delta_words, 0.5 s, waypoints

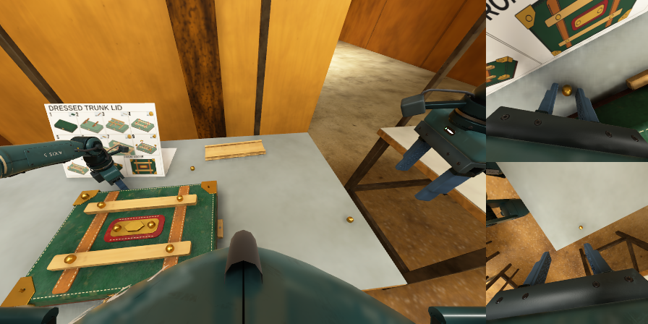R 333 245 199, 0 100 -1, 18 1 98, 64. L -486 531 392, 1 100 0, 78 0 -63, 35. Base. Head 0 45. Camera 547, 0 71 71, 100 0 0

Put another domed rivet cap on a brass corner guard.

R right 1 L up 4 cw 1 close 35 B500500500 E499500
